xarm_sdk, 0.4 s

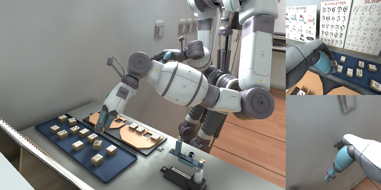R 335 -85 146, 82 -3 -57, -4 -100 0, 119, tips 21 -14 152, 30 130 154, 6 130 155. L 668 404 76, 44 -13 -89, -27 -96 0, 9, tips 21 -36 153, 24 -76 155, 9 -55 80. Base. Camera 684 1030 474, -23 -88 -41, -97 23 4
right.set_servo_cartesian([335.5, -84.5, 145.8, -180.0, -54.9, -2.2])
right.set_gripper_position(850)
right.move_thumb(21.3, -13.6, 151.9)
right.move_index(29.9, 129.6, 153.6)
right.move_middle(5.8, 130.3, 154.5)
left.set_servo_cartesian([667.9, 404.3, 76.2, 179.8, -27.4, -15.7])
left.set_gripper_position(63)
left.move_thumb(21.5, -36.5, 153.0)
left.move_index(23.6, -76.1, 155.0)
left.move_middle(8.8, -55.2, 79.7)
base.move(0.0, 0.0, 0.0)

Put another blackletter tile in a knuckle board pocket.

right.set_servo_cartesian([335.3, -84.7, 145.1, -179.9, -54.8, -2.2])
right.move_thumb(21.2, -13.5, 151.9)
right.move_index(30.0, 129.5, 153.6)
left.set_servo_cartesian([671.8, 317.6, 71.0, 180.1, -27.2, 1.2])
left.set_gripper_position(0)
left.move_thumb(23.1, -45.5, 150.5)
left.move_index(24.7, -66.4, 152.3)
left.move_middle(8.7, -55.2, 79.5)
